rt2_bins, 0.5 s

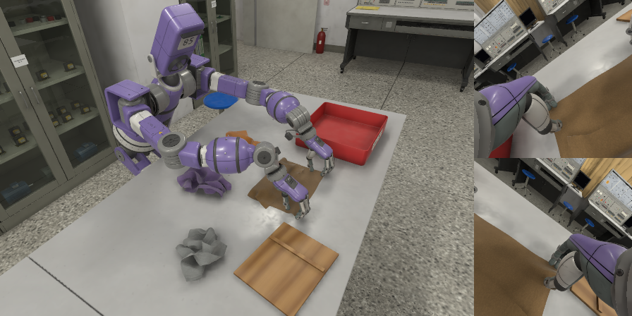R 764 -167 816, 1 0 -100, 100 1 1, 27, tips 15 25 125, 21 68 125, 4 68 125, -12 68 121. L 758 65 815, 0 0 -100, -100 -1 0, 28, tips 15 -24 124, 21 -67 125, 4 -68 125, -12 -68 122. Base. Camera 1009 -853 1543, -45 67 -59, 84 54 -4

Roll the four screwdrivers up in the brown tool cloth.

0 130 128 128 128 128 128 235 128 134 128 128 122 128 128 121 128 128 121 128 130 128 128 128 128 128 217 128 124 128 128 134 128 128 133 128 128 134 128 128 128 128
